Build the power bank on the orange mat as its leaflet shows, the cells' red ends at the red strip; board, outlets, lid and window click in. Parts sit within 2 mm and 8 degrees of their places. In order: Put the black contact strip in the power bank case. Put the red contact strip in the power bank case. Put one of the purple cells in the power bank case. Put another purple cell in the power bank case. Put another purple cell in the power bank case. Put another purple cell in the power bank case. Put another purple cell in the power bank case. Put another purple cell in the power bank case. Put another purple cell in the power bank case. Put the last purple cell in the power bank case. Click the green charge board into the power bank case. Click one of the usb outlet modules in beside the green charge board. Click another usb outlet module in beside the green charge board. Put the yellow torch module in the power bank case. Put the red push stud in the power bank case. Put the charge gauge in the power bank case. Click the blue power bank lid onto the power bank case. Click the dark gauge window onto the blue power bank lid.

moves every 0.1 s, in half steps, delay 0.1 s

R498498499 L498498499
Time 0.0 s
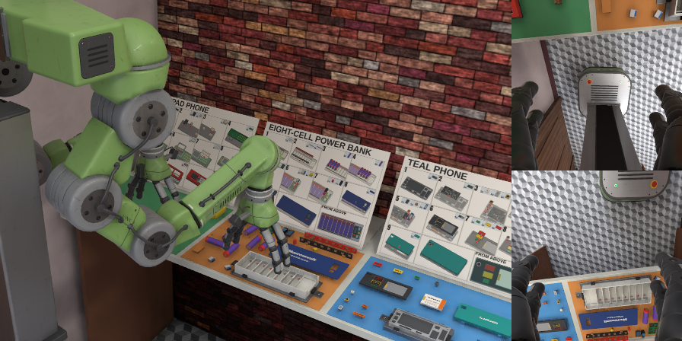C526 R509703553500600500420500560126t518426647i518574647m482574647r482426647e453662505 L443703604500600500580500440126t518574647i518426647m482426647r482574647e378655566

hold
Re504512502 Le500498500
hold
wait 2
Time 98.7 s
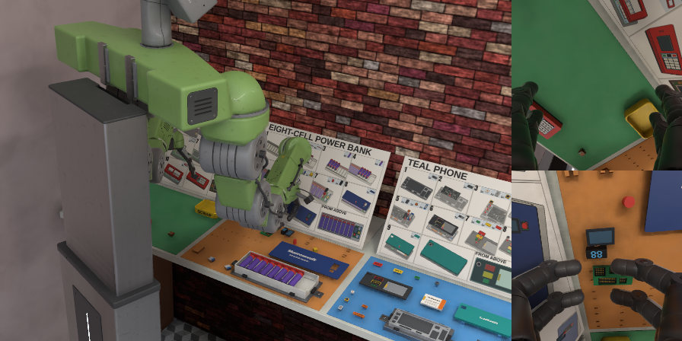C526 R529746661489599508446501416028t518478631i518522631m482522630r482478631e512692583 L441727701500600499596500528126t518574647i518426647m482426647r482574647e434685627

R499500497500496500500
R499498497
hold
hold
hold
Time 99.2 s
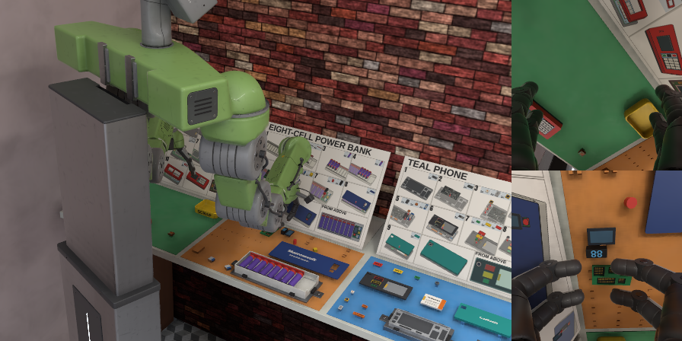C526 R529746661488599508447500415028t518478631i518522631m482522630r482478631e512692583 L441727701500600499596500528126t518574647i518426647m482426647r482574647e434685627

hold
hold
R500498496
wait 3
R501514498
R501528498
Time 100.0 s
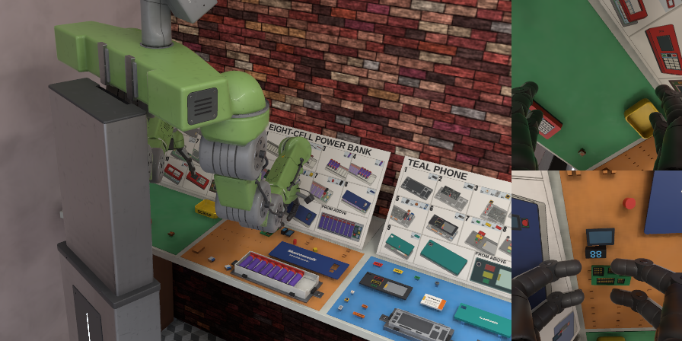C526 R529747661488599508447500415028t518478631i518522631m482522630r482478631e512692583 L441727701500600500596500528126t518574647i518426647m482426647r482574647e434685627

R501530498
R501522498
R499512497
hold
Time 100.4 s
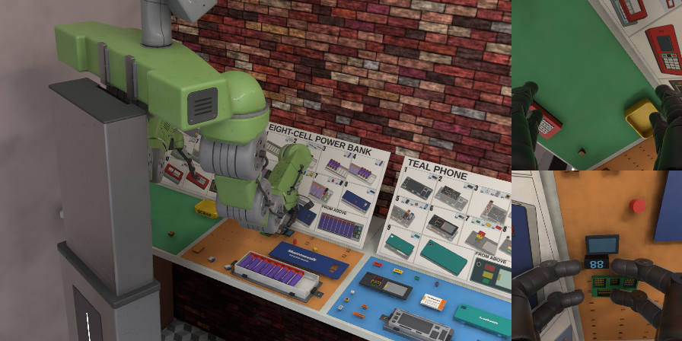C526 R529752661488599507447500415028t518478631i518522631m482522630r482478631e512693583 L441727701500600499596500528126t518574647i518426647m482426647r482574647e434685627

hold
Rt500503500i500497500m500497500r500503500
Rt500505500i500495500m500495500r500505500
Rt500505500i500495500r500505500
Ri500495500m500495500r500505500
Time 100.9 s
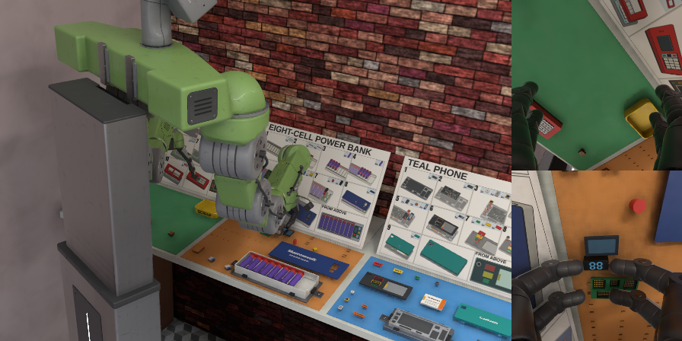C526 R529752661488599508447500415022t518482631i518519631m482519630r482481631e511693583 L441727701500600499596500528126t518574647i518426647m482426647r482574647e434685627

R499498497499500502500t500498500i500499500m500499500r500501500
Rt500500498i500496498m500497498r500503498
Rt500502498i500495497m500497498r500503498
Rt500504498i500493497m500495498r500505498
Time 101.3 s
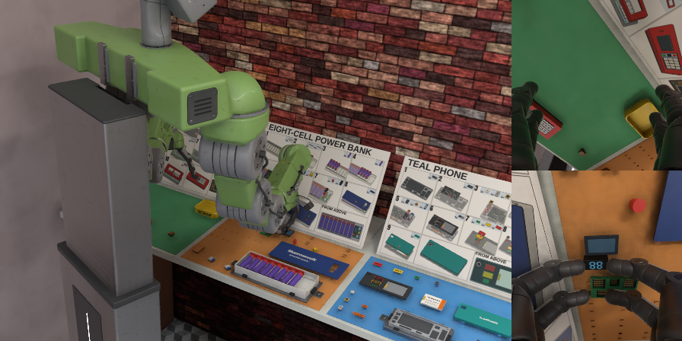C526 R529752661488599507447500415020t518481630i518517631m482516630r482484630e512693583 L441727701500600500596500528126t518574647i518426647m482426647r482574647e434685627

Rt500505498m500495498r500505498
Rt500506498i500491497m500495498r500505498
Rt500507497i500490496m500495498r500505498
R499498497
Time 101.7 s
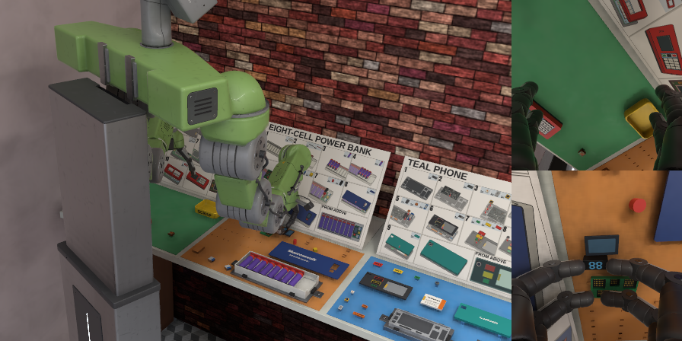C526 R529752661488599507447500415020t518481630i518517631m482511627r482490628e512693583 L441727701500600499596500528126t518574647i518426647m482426647r482574647e434685627

R494492490
R486486478
R473486460501500498500
R462492446
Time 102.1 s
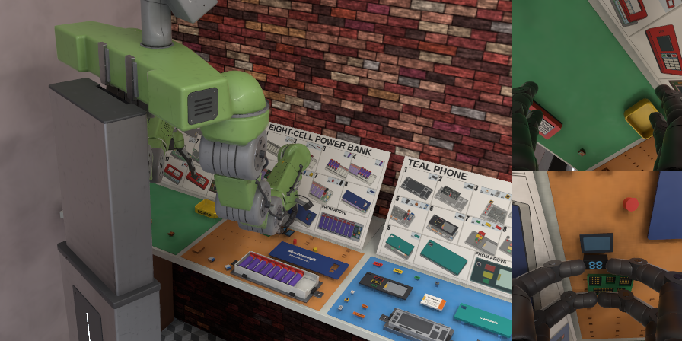C526 R528751659488599507447500415020t518482631i518517631m482508626r482493627e511694581 L441727701500600499596500528126t518574647i518426647m482426647r482574647e434685627

R462498446
R469502454
R477506469
R486506480m500500501r500500501
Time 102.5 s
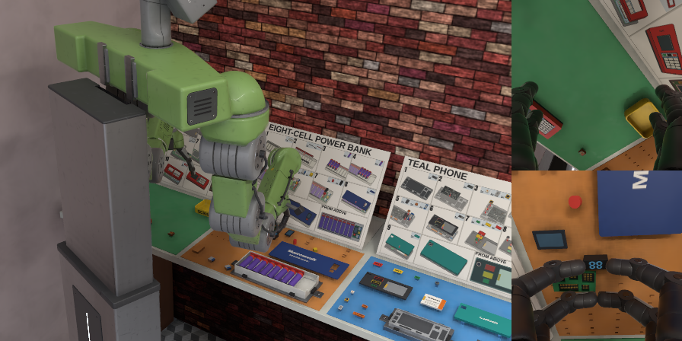C526 R521750649489599508447501415020t518482631i518517631m482508626r482493627e506700571 L441727701500600500596500529126t518574647i518426647m482426647r482574647e434685627

R494508490
R498510495
R499506497t500506497
Ri500491496m500501500r500499500
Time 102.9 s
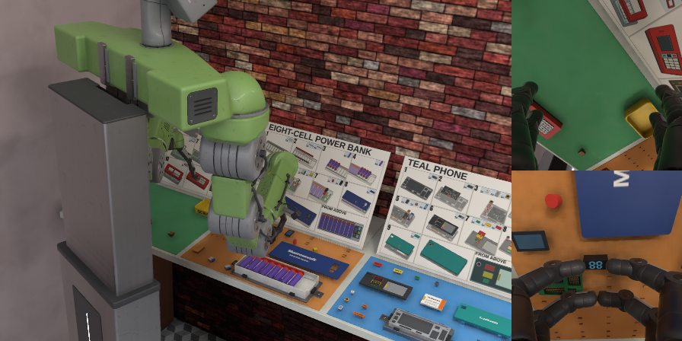C526 R519752647488599507447500415020t518482631i518517631m482508627r482492628e505701569 L441727701500600499596500528126t518574647i518426647m482426647r482574647e434685627

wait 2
Rt500503499i500496498
Rt500499500i500499500m500499500r500501500
Ri500501500m500501500r500499500
Rt500498500i500502500
Rt500497500i500503500m500503500r500497500
Rt500497500i500504500m500503500r500497500
Rt500496500i500505500m500510502r500490502
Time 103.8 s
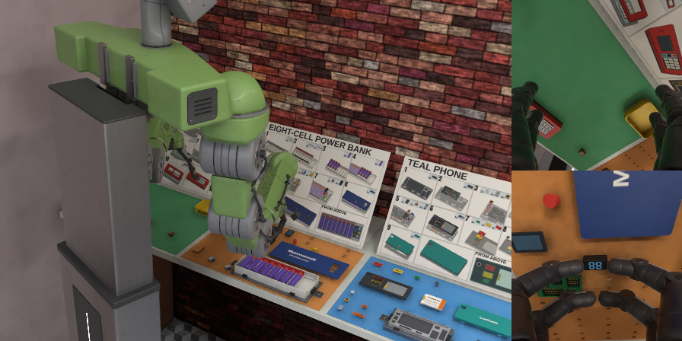C526 R519752647488599507447500415023t518480631i518519631m482510627r482490628e505701569 L441727701500600499596500528126t518574647i518426647m482426647r482574647e434685627

Rt500499500i500502500m500510502r500490502
Rm500509502r500491502
hold
Rt500501500
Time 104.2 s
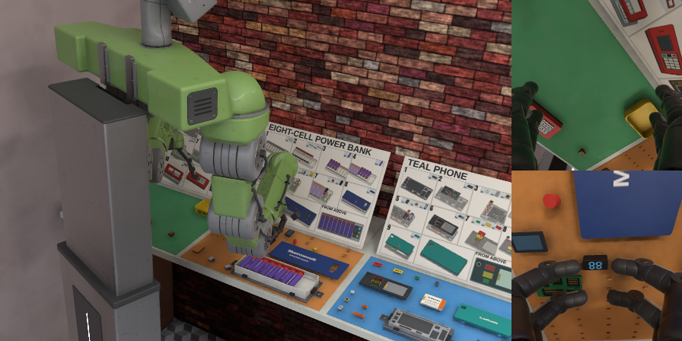C526 R519752647488599507447500415029t518477631i518522631m482519629r482481629e505701569 L441727701500600499596500528126t518574647i518426647m482426647r482574647e434685627

Rm500501501r500499501
R501490498t500497500i500504500m500505501r500495501
R500476500501502498500t500496500
R499470502501510498500
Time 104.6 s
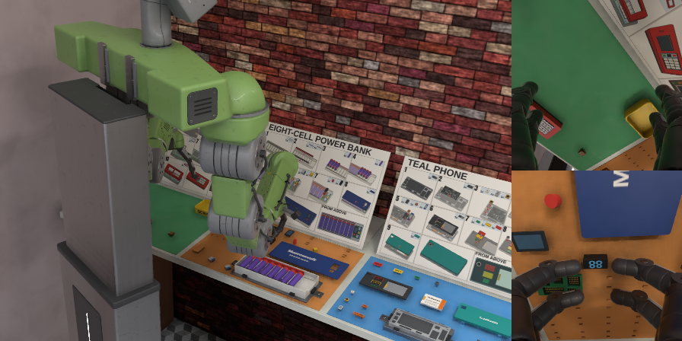C526 R519751647488599507447500415031t518476631i518524631m482523630r482477631e505701569 L441727701500600499596500528126t518574647i518426647m482426647r482574647e434685627

R498478504498522499500
R502488505498532499500
R501494507499536497500
R503496508497538496500
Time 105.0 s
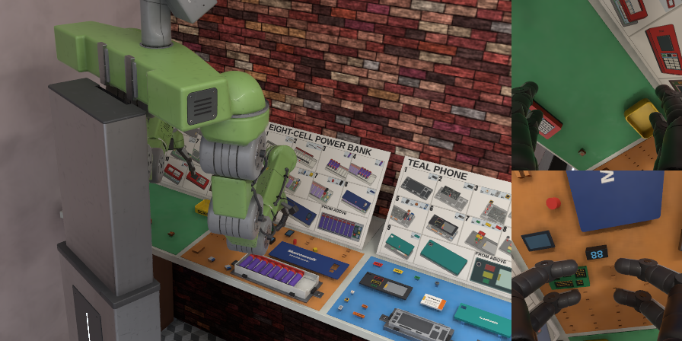C526 R519747648491599508434500425036t518474631i518526631m482526631r482474631e505700570 L441727701500600499596500528126t518574647i518426647m482426647r482574647e434685627

R502498510497538496500
R502498510499538497500
R501498507499538497500
R501496507498540499500
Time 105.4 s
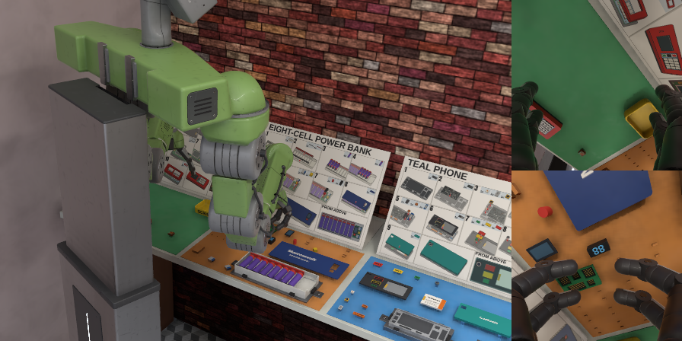C526 R520747651496600509414501449036t518474631i518526631m482526631r482474631e504700572 L441727701500600499596500528126t518574647i518426647m482426647r482574647e434685627

R501498507496540498500
R501498507496538498500
R501500507496538498500
R501500507498538499500
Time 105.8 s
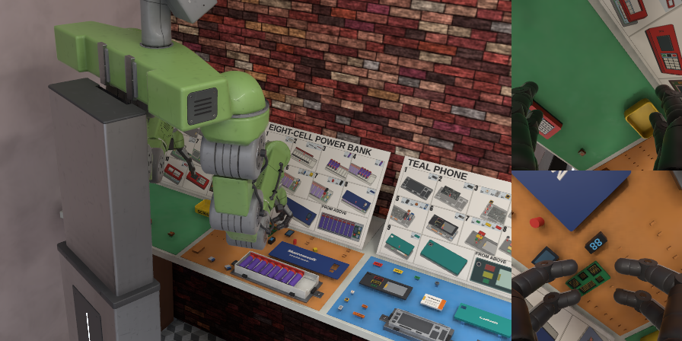C526 R520747653499600507403501475036t518474631i518526631m482526631r482474631e504699575 L441727701500600500596500528126t518574647i518426647m482426647r482574647e434685627

R501498507498538499500
R502498505496538498500
R501498507496538498500
R501498507498538499500
